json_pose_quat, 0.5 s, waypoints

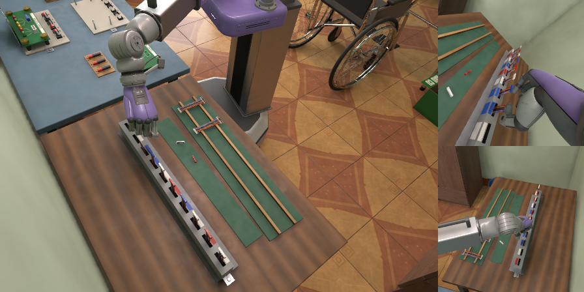R 568 571 932, 17 5 -98, -5 100 5, 11, tips 17 27 104, 17 69 105, 6 36 87, -9 31 78, -18 32 70. Base. Camera 649 1097 1593, -30 -50 -81, -90 43 7
{"arm": {"position": [0.568, 0.571, 0.932], "rotation": [0.083, -0.021, 0.996, 0.025], "gripper": 0.011, "thumb": [0.017, 0.027, 0.104], "index": [0.017, 0.069, 0.105], "middle": [0.006, 0.036, 0.087], "ring": [-0.009, 0.031, 0.078], "little": [-0.018, 0.032, 0.070]}, "base": [0.000, 0.000, 0.000]}

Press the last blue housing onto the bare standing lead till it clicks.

{"arm": {"position": [0.550, 0.572, 0.896], "rotation": [0.282, 0.006, 0.959, 0.015], "middle": [0.006, 0.036, 0.086], "little": [-0.018, 0.033, 0.070]}}
